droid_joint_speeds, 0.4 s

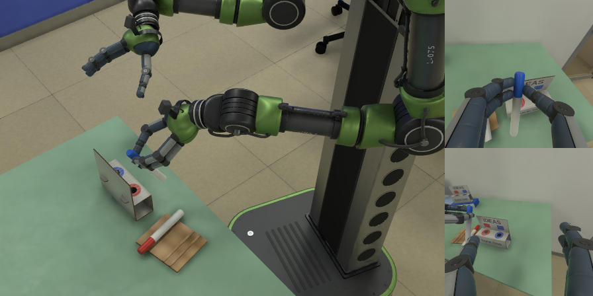R joints 26 -9 105 74 -105 14, 499 -182 199, 75 55 -35, 60 -80 3, 126, tips 0 -75 145, 12 74 147, -12 74 147. L joints -28 -19 113 25 -29 82, 508 35 168, 87 4 -49, 4 -100 0, 11, tips 0 13 145, 12 -15 147, -12 -15 146. Torso joints 716. Base. Camera 645 835 1047, -25 -63 -73, -93 37 0

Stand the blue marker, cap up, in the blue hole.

[0.00, 0.00, 0.00, 0.00, 0.00, 0.00, 0.00, 0.000, 0.000, 0.000, 0.000, 0.000, 0.000, 0.000, 0.000, 0.000, -0.12, 0.13, -0.39, 1.68, 0.43, -2.06, 1.00, 0.000, 0.000, 0.000, 0.000, 0.000, 0.000, 0.000, 0.000, 0.000, 0.000, 0.000, 0.000, 0.000]
